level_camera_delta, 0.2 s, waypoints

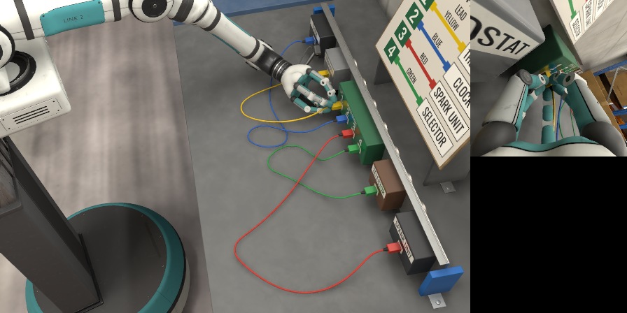R 188 958 886, 74 14 -66, -67 -3 -75, 12, tips 0 -13 144, 13 -4 146, 9 11 145, -11 10 146, -14 -4 147. Base. Camera 1016, -6 80 60, 100 7 0

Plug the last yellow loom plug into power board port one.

R499499502500500500513t500492502i507497501m502505502r498507501l494498500 B500500500
